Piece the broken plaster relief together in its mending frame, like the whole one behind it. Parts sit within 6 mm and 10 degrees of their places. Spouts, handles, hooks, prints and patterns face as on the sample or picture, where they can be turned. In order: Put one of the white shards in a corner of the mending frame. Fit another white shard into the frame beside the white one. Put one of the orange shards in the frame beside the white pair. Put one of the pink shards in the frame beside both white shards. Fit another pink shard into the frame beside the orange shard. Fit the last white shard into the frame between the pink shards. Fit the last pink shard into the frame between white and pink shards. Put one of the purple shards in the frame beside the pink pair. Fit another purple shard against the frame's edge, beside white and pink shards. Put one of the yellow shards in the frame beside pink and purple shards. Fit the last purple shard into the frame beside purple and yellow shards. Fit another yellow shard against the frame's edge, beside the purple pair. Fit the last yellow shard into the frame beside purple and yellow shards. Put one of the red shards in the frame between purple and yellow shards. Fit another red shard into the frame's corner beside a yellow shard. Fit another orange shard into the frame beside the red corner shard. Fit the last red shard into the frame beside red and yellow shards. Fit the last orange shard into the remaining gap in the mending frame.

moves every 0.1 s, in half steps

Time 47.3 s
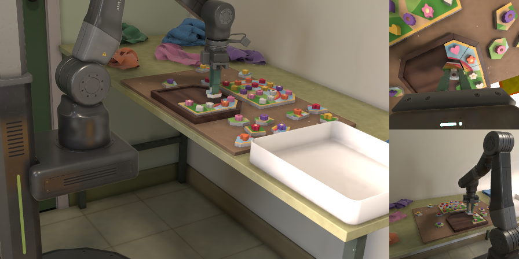C522 R518637672499600500525500403022e455516647

hold
hold
R498500501
R498502501
R498510501
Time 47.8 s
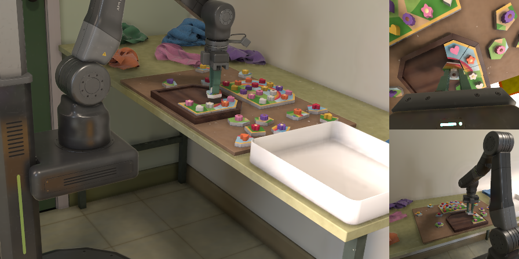C522 R517638672500600500526500403022e455516647

R498520501501500497500
R498524501
R500520500
R502514499
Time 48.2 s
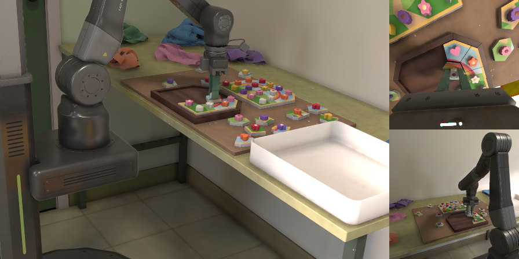C522 R517642672501600500526500403022e457517649

R501510497
R501508497
R499506498500500500510
hold
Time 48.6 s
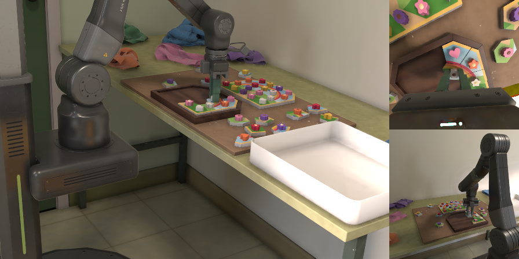C522 R518644672501600500525500403022e459517650

hold
hold
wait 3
R500500500
hold
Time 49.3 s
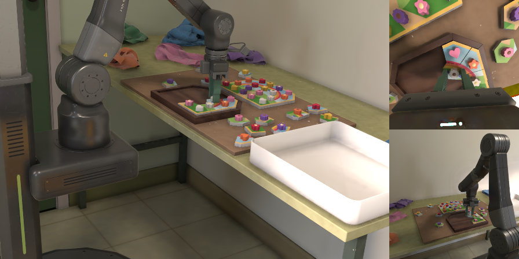C522 R518644672501600500526500403032e459517650

R498500501
hold
hold
hold
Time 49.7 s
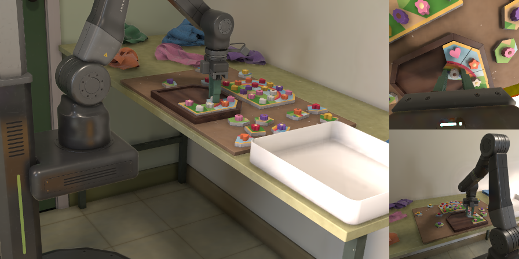C522 R518645672501600500526500403032e459517650

R501478497
R503460491
R515460470
R529470447
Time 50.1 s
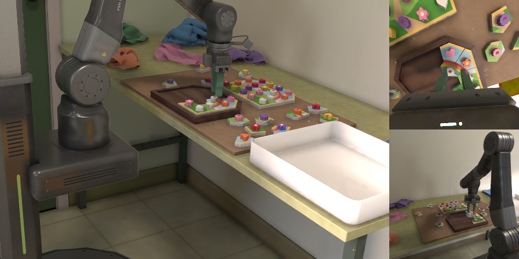C522 R520638668501600500526500403032e456516647

R544484423501502502500
R553494409
R553506409
R547514418
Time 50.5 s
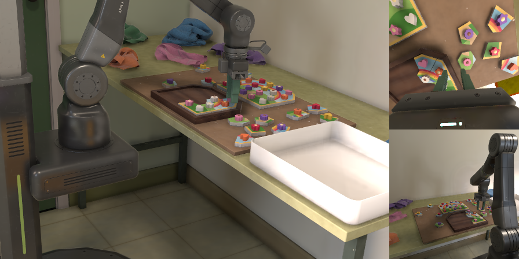C522 R531637649500600501525501403032e462517641

R533526441497500499500
R518532465
R506522486
hold
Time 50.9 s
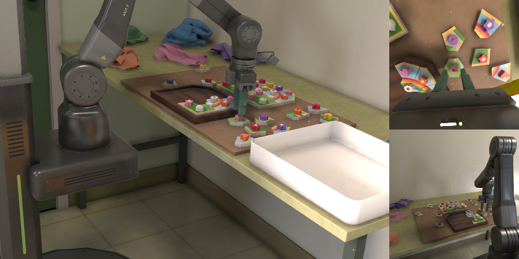C522 R535643642500600500525500403032e469519640

R498500501
hold
R498500501
R498510501
R498520501
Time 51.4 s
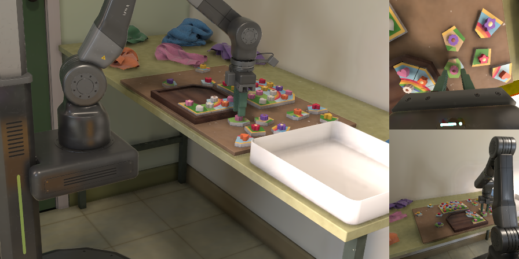C522 R535644643500600500525500403032e469520640

R498522501
R498518501500500500480
R498510501
R498506501
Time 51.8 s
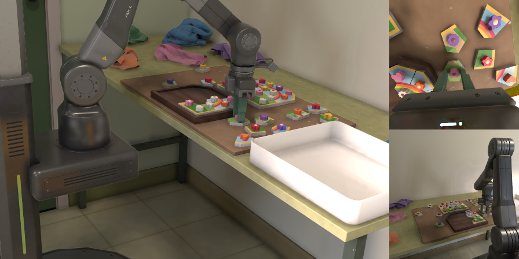C522 R535648643500600500525500403031e472521641

hold
hold
hold
hold
R496472501500490500500
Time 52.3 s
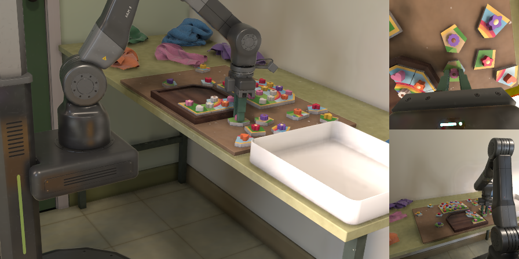C522 R535648643500600500525500403022e472521641

R493446504500474500500
R478434518500442500500
R463440535500414500500
R448458548500398500500
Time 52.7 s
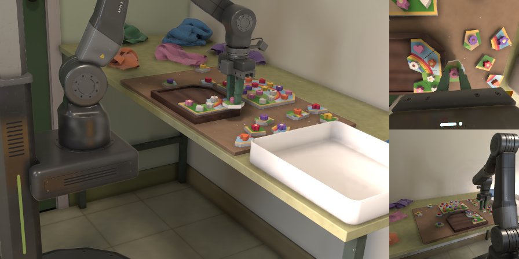C522 R530635648500600500568500427022e461516639

R439478558500394500500
R434492561500394500500
R434498561501394502500
R434504563501392502500
